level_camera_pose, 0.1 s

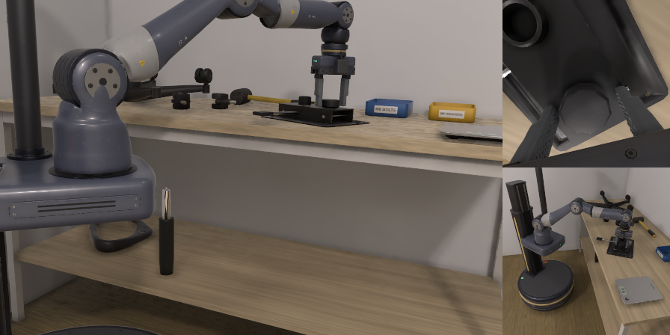R 220 100 1319, 0 100 1, 91 -1 42, 66. Camera 956, 1 21 98, 100 -3 0
R555525580500600501591499542066

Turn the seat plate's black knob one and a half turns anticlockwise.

R555525580500600502600500497066
